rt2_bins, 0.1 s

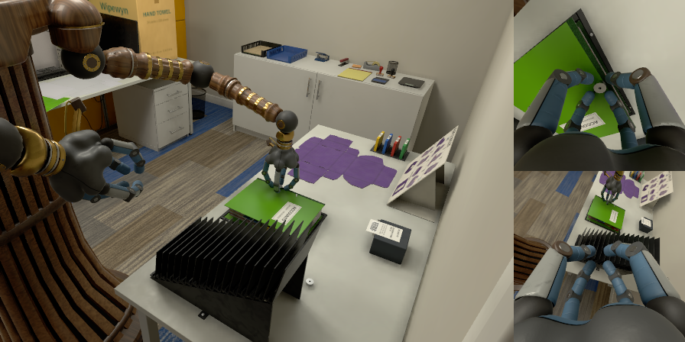R 533 -142 469, 14 78 -61, 86 -40 -31, 28, tips 0 -23 178, 24 1 179, 0 24 179, -23 0 179. L 691 531 80, -1 0 -100, -7 100 0, 37, tips 0 29 179, 27 0 179, -1 -28 179, -28 0 179. Base. Camera 988 -654 896, -27 81 -53, 93 35 6

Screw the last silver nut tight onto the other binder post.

0 128 128 128 128 128 128 219 128 128 128 128 128 128 128 128 128 128 128 128 128 128 131 128 128 128 206 128 128 128 128 128 128 128 128 128 128 128 128 128 128 128
